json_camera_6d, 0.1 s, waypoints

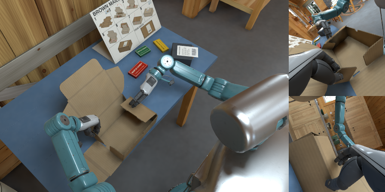R -40 24 1087, -62 64 46, -26 38 -89, 55, tips 15 12 124, 21 82 126, 4 82 125. L -210 158 1008, 4 61 80, -62 64 -46, 0, tips 15 -40 124, 21 -52 125, 3 -53 125. Base. Camera 1823, 3 -57 -82
{"right": {"position": [-0.040, 0.024, 1.087], "rotation": [0.740, 0.668, 0.070, -0.262, 0.383, -0.886], "gripper": 0.055, "thumb": [0.015, 0.012, 0.124], "index": [0.021, 0.082, 0.126], "middle": [0.004, 0.082, 0.125]}, "left": {"position": [-0.210, 0.158, 1.008], "rotation": [0.786, 0.474, -0.397, -0.617, 0.640, -0.459], "gripper": 0.000, "thumb": [0.015, -0.040, 0.124], "index": [0.021, -0.052, 0.125], "middle": [0.003, -0.053, 0.125]}, "base": [0.000, 0.000, 0.000]}

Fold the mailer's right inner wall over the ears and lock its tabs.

{"right": {"position": [-0.041, 0.025, 1.087], "rotation": [0.743, 0.665, 0.068, -0.261, 0.383, -0.886], "gripper": 0.055, "thumb": [0.014, 0.011, 0.124], "index": [0.022, 0.080, 0.126], "middle": [0.004, 0.081, 0.126]}, "left": {"position": [-0.211, 0.157, 1.007], "rotation": [0.789, 0.471, -0.395, -0.614, 0.642, -0.460], "gripper": 0.000, "thumb": [0.019, -0.068, 0.110], "index": [0.019, -0.035, 0.116], "middle": [0.005, -0.042, 0.119]}, "base": [0.000, 0.000, 0.000]}
